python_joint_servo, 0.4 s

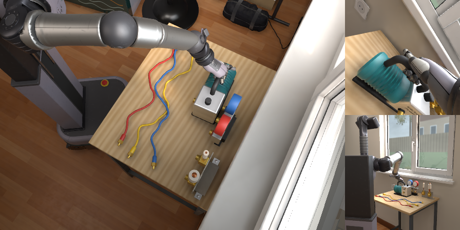R joints 109 17 24 76 79 38 -74, 626 -196 119, 1 1 -100, 83 -56 0, 0, tips 52 83 64, 18 38 62, 4 38 58, -10 39 62. Torso joints 816. Base. Camera 441 -689 1101, 1 35 -94, 100 -9 -2
arm.servo_j([1.905, 0.304, 0.423, 1.330, 1.374, 0.667, -1.297])
arm.gripper.move(0.000)
arm.move_thumb(0.052, 0.083, 0.064)
arm.move_index(0.018, 0.038, 0.062)
arm.move_middle(0.004, 0.038, 0.058)
arm.move_ring(-0.010, 0.039, 0.062)
torso.move(0.816)
base.move(0.000, 0.000, 0.000)

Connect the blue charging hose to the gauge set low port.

arm.servo_j([1.907, 0.300, 0.425, 1.332, 1.386, 0.679, -1.315])
arm.move_thumb(0.054, 0.081, 0.067)
arm.move_index(0.019, 0.036, 0.054)
arm.move_middle(0.004, 0.038, 0.050)
arm.move_ring(-0.010, 0.037, 0.055)
